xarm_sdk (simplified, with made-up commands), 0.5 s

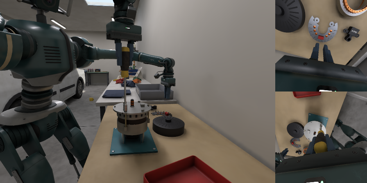R 430 -63 337, -1 2 -100, -69 -72 -1, 29. L 573 336 132, 0 0 -100, -46 89 0, 15. Base. Camera 588 -521 327, -23 95 -19, 97 24 0
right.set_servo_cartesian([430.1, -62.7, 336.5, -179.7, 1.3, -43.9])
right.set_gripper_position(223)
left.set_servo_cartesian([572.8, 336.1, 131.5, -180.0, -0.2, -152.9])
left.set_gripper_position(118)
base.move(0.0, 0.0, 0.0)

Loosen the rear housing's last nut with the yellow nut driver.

right.set_servo_cartesian([430.8, -63.2, 331.1, -180.3, 1.6, -84.6])
right.set_gripper_position(0)
left.set_servo_cartesian([572.8, 336.0, 131.4, -180.0, -0.2, -152.9])
